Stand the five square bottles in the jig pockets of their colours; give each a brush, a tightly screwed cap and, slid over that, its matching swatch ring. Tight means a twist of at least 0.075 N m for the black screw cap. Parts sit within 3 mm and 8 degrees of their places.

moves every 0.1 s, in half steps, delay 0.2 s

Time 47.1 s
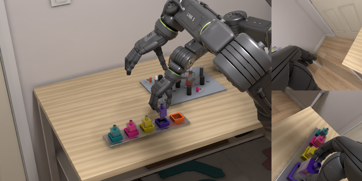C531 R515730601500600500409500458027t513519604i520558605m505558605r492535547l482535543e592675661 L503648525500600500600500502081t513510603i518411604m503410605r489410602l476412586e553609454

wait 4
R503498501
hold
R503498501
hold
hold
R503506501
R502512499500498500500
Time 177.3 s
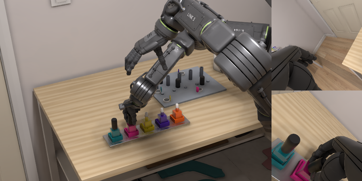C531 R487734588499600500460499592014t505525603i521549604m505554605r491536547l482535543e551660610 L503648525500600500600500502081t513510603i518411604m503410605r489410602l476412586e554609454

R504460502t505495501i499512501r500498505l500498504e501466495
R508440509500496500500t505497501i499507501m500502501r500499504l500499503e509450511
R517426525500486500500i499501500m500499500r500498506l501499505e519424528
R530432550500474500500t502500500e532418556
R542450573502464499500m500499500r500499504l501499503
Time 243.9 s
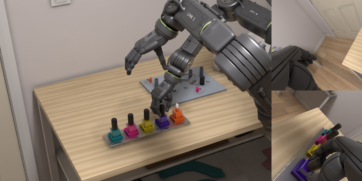C531 R516734602501600500417501445024t512521604i520558606m505558605r491534554l482533548e585653656 L503648525500600500600500502081t513510603i518411604m503410605r489410602l476412586e553609454

R500500500i500494500m500495500
Rt500503500i500498500m500495500
Rt500498500i500501500m500495500
Rm500495500
Rt501500500i500499500m500499500
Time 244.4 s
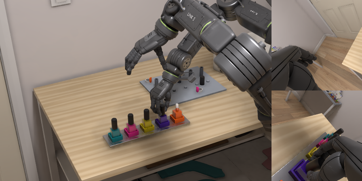C531 R516733602500600500421500439017t512523604i520553606m505552605r492534555l482533550e585652656 L503648525500600500600500502081t513510603i518411604m503410605r489410602l476412586e553609454

Rt501506499i500496499m500499499
R504500500t501509498i499494499m500498498r500500498l500500498
R504502500500510500500t501511498m500496498e502514503
R504502500500524500500t501512497i499493498m500494498r500500497l501500498e508526509
R503504498500536500500t501514496i499492497m500494497l501500498
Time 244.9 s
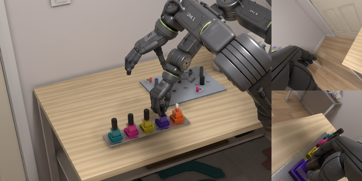C531 R516734602500600500421500439015t513524604i520552605m505550605r492534554l482533549e585652656 L503648525500600500600500502081t513510603i518411604m503410605r489410602l476412586e553609454

R503504501500542500500t502515496i499490497m500493497r500500498
R502506499500544500500t503517494m500492496r500500498l500500498
R503506501500546500500t504519493i498490496m500491496r500500498l500500498
R503506501500546500500t505520493i497489496r500500498
R503506501501546502500m499490496r500500498l500500498
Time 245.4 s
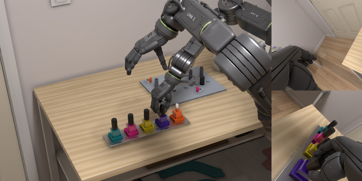C531 R516734602500600500408500460013t511526604i521551605m505550605r492533551l482533546e586658658 L503648525500600500600500502081t513510603i518411604m503410605r489410602l476412586e553609454

R503506498500558500500r500501498
R503506498500574500500e473528486
R503506498500588500500e457520472
R502506499500596500500
R503506498500600500500t508519493r500501499l500501499e434498449
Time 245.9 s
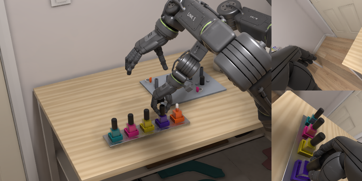C531 R516734602500600500400500498012t510526604i520552605m505550605r492534549l482533544e585663658 L503648525500600500600500502081t513510603i518411604m503410605r489410602l476412586e553609454

R503506498500600500500e426476435 Le497494499
R504506500502600499500t511520493e419450421
R504506500502598499500e419428404
R503504501502576499500t512520493m500490495r500501499l500501499e438438421
hold
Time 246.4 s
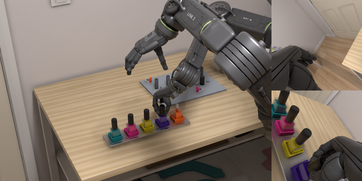C531 R516734602500600499421500561012t508526603i520551605m505550605r492535548l482534543e573661648 L503648525500600500600500502081t513510603i518411604m503410605r489410602l476412586e553609454

R503504501502522499500
Rt515520492
hold
hold
Rt510512497i499494498m500494497e497490490
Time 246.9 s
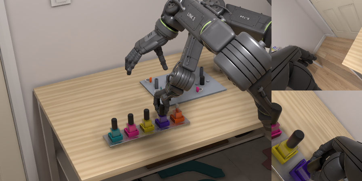C531 R516734602499600500440500580011t507527603i520550605m505550605r492536547l482535542e566653639 L503648525500600500600500502081t513510603i518411604m503410605r489410602l476412586e553609454

R502502499t502502500i500499500m500499500
Rt500499500i500501500m500501500
Rt500498500i500502500m500501500
R504496500t501498500i500503500m500502500e497484490
R504486500t501498500i500503500m500503500e497472488
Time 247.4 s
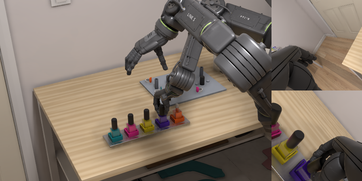C531 R516734602500600500440500580013t505525603i520551605m505551605r492536547l482535542e565652638 L503648525500600500600500502081t513510603i518411604m503410605r489410602l476412586e553610454

R504468500t503494500i500507500m500508500r500500501l500499502e502454487
R504450502500498500500t505495501r500499503e509438488
R511436514500490500500t505496501r500497504l501498505e526424501
R520430530500478500500t504499501i500502501r500498505e550424524
R529444548500466500500r500500504l500500502
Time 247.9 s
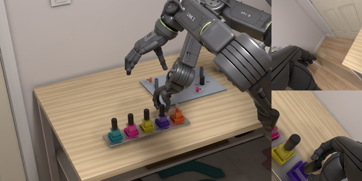C531 R516729602500600500440500580026t509520604i520558605m505559605r492535549l481534544e565645636 L503648525500600500600500502081t513510603i518411604m503410605r489410602l476412586e553609454

R537462562500458500500r500500503l500500501
R543480567500452500500t501500500l500500501
R544490569500450500500r500500502l501499502e603518597
R546494568500448500500e615544601
R546496568500448500500e626564599
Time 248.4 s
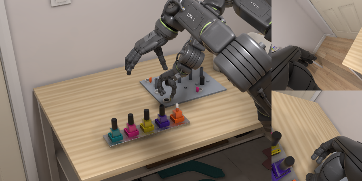C531 R522720612500600500422500562028t512519604i520559606m505560605r492534554l482533548e579635645 L503648525500600500600500502081t513510603i518411604m503410605r489410602l476412586e553609454

R546498568500450500500l500500501e633570588
R544500569500450500500e635574572
R544500569501450502500e638574557
R544500569501448502500e632570539
R545500571501448502500e625566525
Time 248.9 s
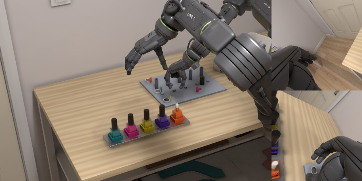C531 R531720626500600499405500531028t512519604i520559606m505560605r492534555l482532549e604646664 L503648525500600500600500502081t513510603i518411604m503410605r489410602l476412586e553609454

R545500571502448499500e614560515
R544500572502450499500e602550506
R543498570500448500500
R543498570501448502500
R543498567501448502500
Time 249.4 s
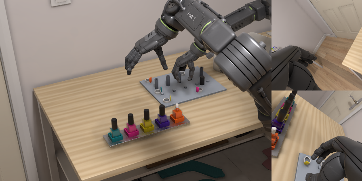C531 R540720640501600500400501496028t512519604i520559606m505560605r492534555l482532550e629659669 L503648525500600500600500502081t513510603i518411604m503410605r489410602l476412586e553609454

R543498567501448502500
R543498567500448500500
R543498567500448500500
R543500567500448500500
R542500566501448502500
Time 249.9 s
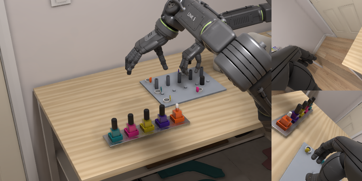C531 R549720654500600500408500461028t512519604i520559606m505560605r492534555l482532550e642664668 L503648525500600500600500502081t513510603i518411604m503410605r489410602l476412586e553610454

R543504567501448502500
R543506567501448502500
R542512566500448500500
R537528557500454500500
R530544545502462499500
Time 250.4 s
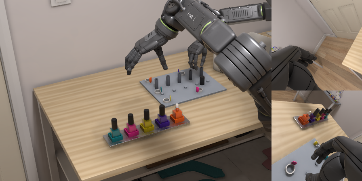C531 R557721668499600500427499431028t512519604i520559606m505560605r492534555l482532550e643665667 L503648525500600500600500502081t513510603i518411604m503410605r489410602l476412586e553609454

R519554528502476499500
R511550514
R505534504
hold
hold
